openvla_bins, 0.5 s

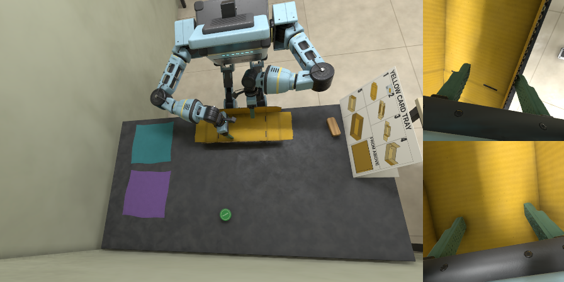R 109 -65 1336, 52 30 80, 2 93 -37, 91. L 222 -161 1287, 19 65 74, 11 -76 64, 70. Base. Camera 2036, -21 -35 -91

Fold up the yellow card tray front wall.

128 128 128 128 128 128 212 130 116 139 128 128 128 162 128 128 128
